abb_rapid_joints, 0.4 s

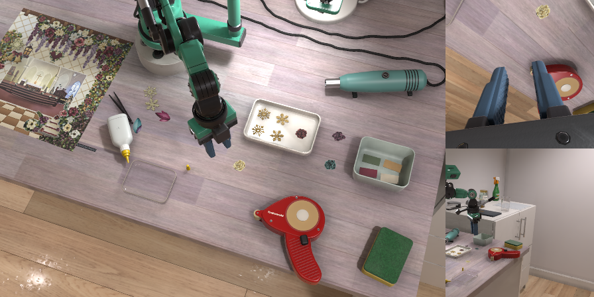R joints -39 12 105 2 83 -13, 275 228 170, 7 10 -99, -79 62 0, 23. Camera 686 422 1101, -40 -18 -90, -33 94 -4
MoveAbsJ [-38.7,12.3,104.9,1.8,83.2,-13.3], vmax, fine, tool0;
g_MoveTo 23.1;

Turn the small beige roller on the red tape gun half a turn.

MoveAbsJ [-35.2,36.5,114.0,13.4,84.8,-68.5], vmax, fine, tool0;
